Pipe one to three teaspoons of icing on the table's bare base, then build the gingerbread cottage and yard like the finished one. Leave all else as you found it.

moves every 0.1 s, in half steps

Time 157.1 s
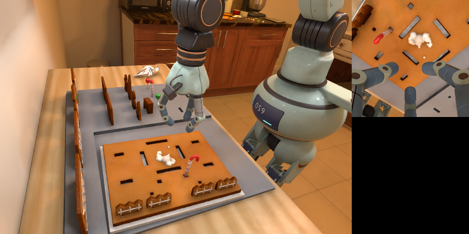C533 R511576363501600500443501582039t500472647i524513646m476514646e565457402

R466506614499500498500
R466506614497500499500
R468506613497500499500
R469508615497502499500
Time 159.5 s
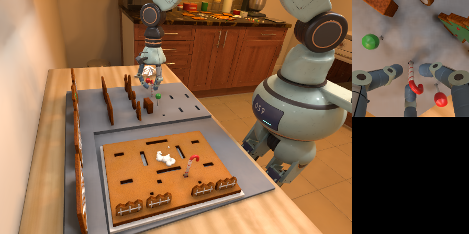C533 R486595446504600491444509582026t500480647i519511646m481511647e544470442

R500510500t500505500i496498500m504497500
Rt500505500i496498500m504497500
Rt500505500i496498500m504497500
Rt500505500i496498500m504498500
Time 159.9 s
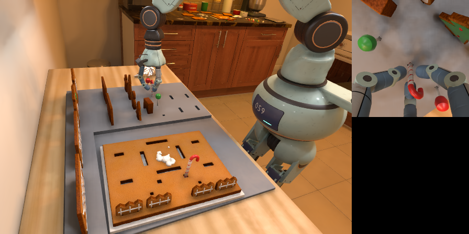C533 R486597446504600491444509582015t500486647i514509646m486508647e543471442

Rt500505500i496498500m505498500
Rt500505500i496497500m505498500
Rt500505500i496497500m505497500
Rt500501500i496497500m505497500
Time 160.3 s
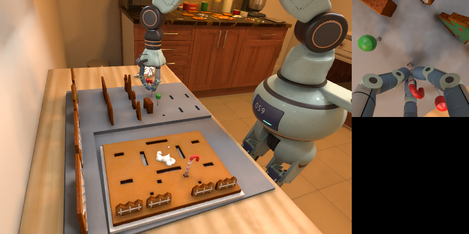C533 R486597446504600491444509582006t500491647i510506647m490506647e543471442

Rt500502499i499499499m502499499
Rt500505497i495497497m506496496
R500498500t500509496i491496495m509495494
R500480500t500508496
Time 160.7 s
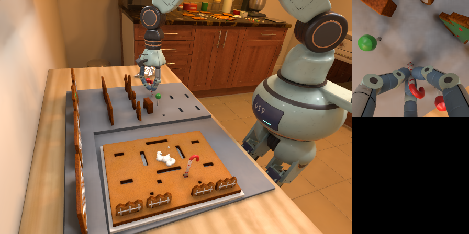C533 R486596446504600491444509582004t500492647i510505647m491505647e543470442

R502456499m508495495
R503438493500498500500i492495495
R503432483500494500500
R505432465501486502500
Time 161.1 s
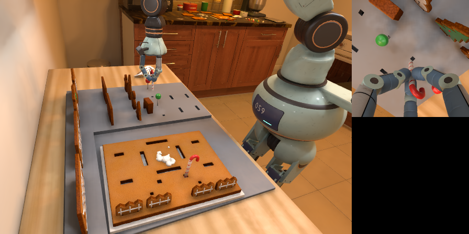C533 R487584444503600491443509581003t500492647i509505646m491506647e549463440

R508440444501476502500
R510462418501466502500
R511488398501460502500
R514504389501456504500
